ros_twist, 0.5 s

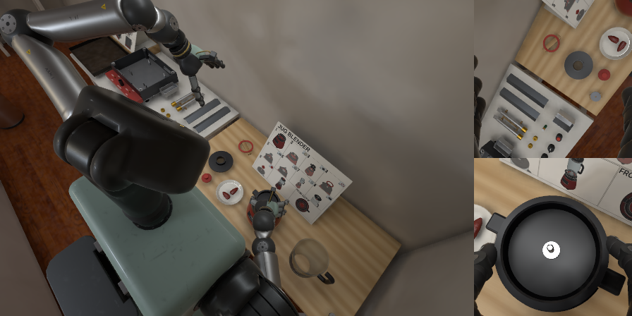R 420 -7 176, 56 32 -76, 50 -87 0, 96, tips 0 -60 145, 23 77 145, 0 54 147, -23 78 145. L 437 340 583, 40 -16 -90, -85 -43 -30, 126, tips 0 76 145, 23 -74 147, 0 -74 147, -23 -74 147. Base. Camera 58 -199 1131, 37 39 -84, 73 -69 0

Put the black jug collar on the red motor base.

right_twist: {linear: {x: 0.000, y: 0.002, z: -0.024}, angular: {x: 0.00, y: 0.00, z: 0.00}}
right_gripper: {position: 0.081}
right_thumb: {thumb_x: 0.000, thumb_y: 0.000, thumb_z: 0.000}
right_index: {index_x: 0.000, index_y: 0.000, index_z: 0.000}
right_middle: {middle_x: 0.000, middle_y: 0.000, middle_z: 0.000}
right_ring: {ring_x: 0.000, ring_y: 0.000, ring_z: 0.000}
left_twist: {linear: {x: 0.000, y: 0.000, z: 0.000}, angular: {x: 0.00, y: 0.00, z: 0.00}}
left_gripper: {position: 0.126}
left_thumb: {thumb_x: 0.000, thumb_y: 0.000, thumb_z: 0.000}
left_index: {index_x: 0.000, index_y: 0.000, index_z: 0.000}
left_middle: {middle_x: 0.000, middle_y: 0.000, middle_z: 0.000}
left_ring: {ring_x: 0.000, ring_y: 0.000, ring_z: 0.000}
cmd_vel: {linear: {x: 0.000, y: 0.000}, angular: {z: 0.000}}
